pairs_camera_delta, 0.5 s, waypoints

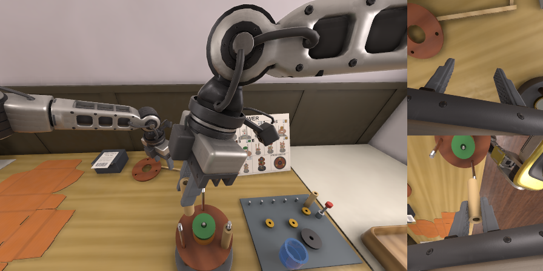R -29 93 227, -32 86 41, 36 51 -78, 19. L -159 108 546, 3 75 66, 84 34 -43, 67. Base. Camera 551, 0 -84 -54

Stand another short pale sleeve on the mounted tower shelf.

R: position x=-20 y=+2 z=-10 rotation rx=+0.0 ry=-0.3 rz=-0.3 grip=-8 | L: position x=+0 y=+0 z=+0 | base forward=+0 left=+0 turn_left=+0.0
